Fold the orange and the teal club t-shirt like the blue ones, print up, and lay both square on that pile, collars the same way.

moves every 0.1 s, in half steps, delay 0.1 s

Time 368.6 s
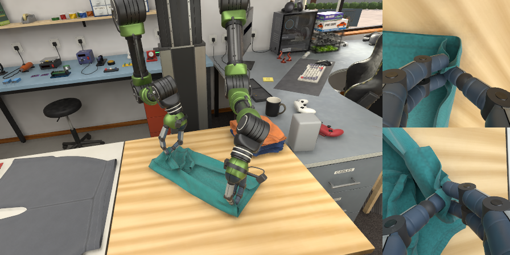C533 R470632417468584456411457485000t500493646i512504648m488506647e434610509 L523644364488598484440480422000t500506646i512494647m488493647e543596473

R527526537501500514500 L509506514490500509500
R525526535503498514500 L509506512492500508500
R524524531505498513500 L509508512491500506500
R521524528505498511500 L507508511491500506500
R518522527505500511500 L506508509491500506500
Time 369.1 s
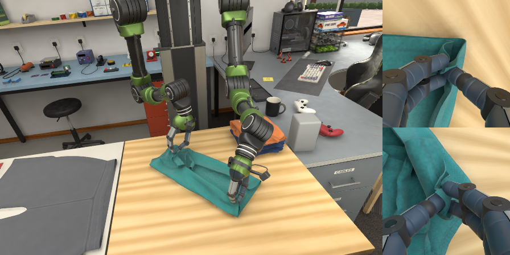C533 R475637424459581457416449483000t500493646i512504648m488506647e432610510 L525646366483596477442471424000t500506646i512494647m488493647e545599479

R516520523504500509500 L506508509493500506500
R513518522504500509500 L504506507493500506500
R509512514
L501502504
hold
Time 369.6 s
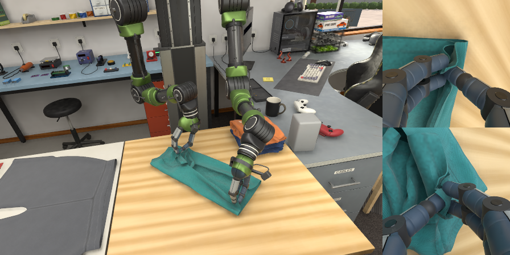C533 R478641427454579459419444482000t500493646i512504648m488506647e433610509 L526647368479594473443466425000t500506646i512494647m488493647e546601482

hold
hold
hold
hold
R498500500
L498498500
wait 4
R500502500502496500500 L501500504
R499506496502494501500 L503500505498500500500
